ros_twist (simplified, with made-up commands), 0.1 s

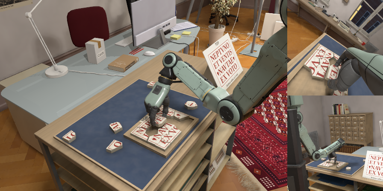R 505 -178 66, -1 1 -100, 45 89 0, 33, tips 20 20 149, 19 91 150, 8 54 76, -13 52 68. Base. Camera 275 681 777, 27 -79 -55, -96 -29 -5

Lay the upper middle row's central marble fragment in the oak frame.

twist: {linear: {x: 0.001, y: 0.000, z: -0.023}, angular: {x: 0.00, y: 0.00, z: 0.00}}
gripper: {position: 0.018}
thumb: {thumb_x: 0.000, thumb_y: 0.000, thumb_z: 0.000}
index: {index_x: 0.000, index_y: 0.000, index_z: 0.000}
middle: {middle_x: 0.000, middle_y: 0.000, middle_z: 0.000}
ring: {ring_x: 0.000, ring_y: 0.000, ring_z: 0.000}
cmd_vel: {linear: {x: 0.000, y: 0.000}, angular: {z: 0.00}}
